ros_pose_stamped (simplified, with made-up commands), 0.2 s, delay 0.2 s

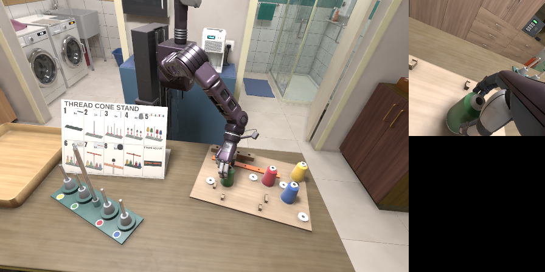R 431 -441 923, 16 -5 -99, -28 -96 0, 52, tips 13 7 105, 20 72 105, 6 71 106, -9 34 56, -18 33 50. Base. Camera 457 -1013 1516, -18 77 -61, 96 28 7
pose: {position: {x: 0.4309, y: -0.4409, z: 0.9232}, orientation: {x: 0.986, y: -0.141, z: 0.083, w: 0.014}}
gripper: {position: 0.0519}
thumb: {thumb_x: 0.0127, thumb_y: 0.0071, thumb_z: 0.1049}
index: {index_x: 0.0201, index_y: 0.0717, index_z: 0.1055}
middle: {middle_x: 0.0057, middle_y: 0.0715, middle_z: 0.1056}
ring: {ring_x: -0.0085, ring_y: 0.0336, ring_z: 0.0557}
little: {little_x: -0.0181, little_y: 0.0328, little_z: 0.0502}
base: {forward: 0.0000, left: 0.0000, turn_left: 0.000}

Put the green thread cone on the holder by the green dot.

pose: {position: {x: 0.4311, y: -0.4409, z: 0.9233}, orientation: {x: 0.986, y: -0.141, z: 0.083, w: 0.013}}
gripper: {position: 0.0382}
thumb: {thumb_x: 0.0128, thumb_y: 0.0122, thumb_z: 0.1050}
index: {index_x: 0.0201, index_y: 0.0627, index_z: 0.1055}
middle: {middle_x: 0.0057, middle_y: 0.0615, middle_z: 0.1057}
ring: {ring_x: -0.0086, ring_y: 0.0338, ring_z: 0.0551}
little: {little_x: -0.0179, little_y: 0.0327, little_z: 0.0502}
